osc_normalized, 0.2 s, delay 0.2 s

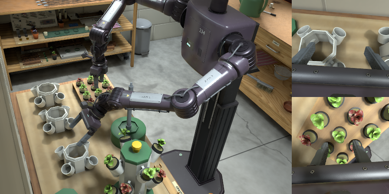R 477 -321 139, 0 0 -100, -72 -69 0, 53. L 698 3 135, 71 -1 -71, -2 -100 0, 110. Base. Camera 926 983 1138, -39 -68 -62, -89 44 8

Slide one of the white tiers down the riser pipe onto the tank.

[-0.002, 0.006, 0.003, 0.000, 0.000, 0.000, 0.03, -0.037, 0.166, 0.008, -0.009, -0.006, 0.022, -1.00, 0.000, 0.000, 0.000]
